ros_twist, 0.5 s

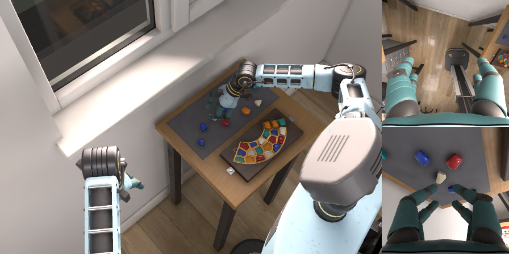R 504 -304 64, 29 29 -91, -70 72 1, 26, tips 19 -21 132, 19 21 131, -19 21 131, -19 -21 131. L 457 219 390, 0 0 -100, 0 -100 0, 112, tips 19 66 131, 19 -66 131, -19 -66 131, -19 66 131. Base. Camera 131 406 1366, 27 -41 -87, -81 -58 2

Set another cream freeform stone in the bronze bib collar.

right_twist: {linear: {x: 0.009, y: -0.003, z: -0.041}, angular: {x: 0.00, y: 0.01, z: -0.09}}
right_gripper: {position: 0.027}
right_thumb: {thumb_x: 0.000, thumb_y: 0.000, thumb_z: 0.000}
right_index: {index_x: 0.000, index_y: 0.000, index_z: 0.000}
right_middle: {middle_x: 0.000, middle_y: 0.000, middle_z: 0.000}
right_ring: {ring_x: 0.000, ring_y: 0.000, ring_z: 0.000}
left_twist: {linear: {x: 0.000, y: 0.000, z: 0.000}, angular: {x: 0.00, y: 0.00, z: 0.00}}
left_gripper: {position: 0.112}
left_thumb: {thumb_x: 0.000, thumb_y: 0.000, thumb_z: 0.000}
left_index: {index_x: 0.000, index_y: 0.000, index_z: 0.000}
left_middle: {middle_x: 0.000, middle_y: 0.000, middle_z: 0.000}
left_ring: {ring_x: 0.000, ring_y: 0.000, ring_z: 0.000}
cmd_vel: {linear: {x: 0.000, y: 0.000}, angular: {z: 0.000}}
